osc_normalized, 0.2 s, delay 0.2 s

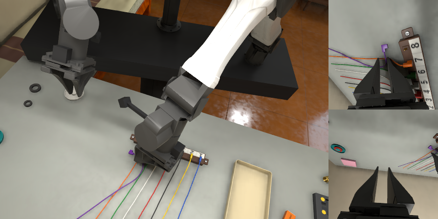R 343 -198 136, 58 -12 -81, 17 99 -3, 20. L 438 -26 17, 30 -16 -94, -82 46 -34, 16. Camera 675 -2 601, -56 4 -83, -10 99 11

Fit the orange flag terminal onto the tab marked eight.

[0.001, 0.002, 0.002, 0.000, 0.000, 0.000, 0.47, 0.000, -0.008, -0.001, -0.004, 0.003, 0.011, 0.56]
